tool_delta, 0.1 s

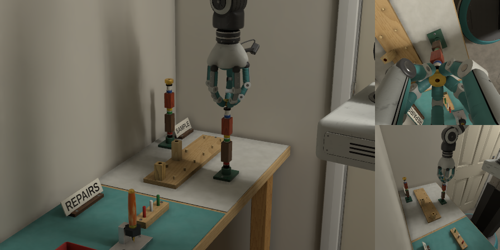R 98 471 1511, 0 100 0, -22 0 -98, 18, tips 0 -18 147, 17 -6 146, 10 14 147, -10 14 146, -17 -5 147. Camera 683, 0 34 94, 100 0 0

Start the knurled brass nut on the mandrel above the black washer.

R500500504500500500485t500514493i482507489m491482489r510486490l519503489
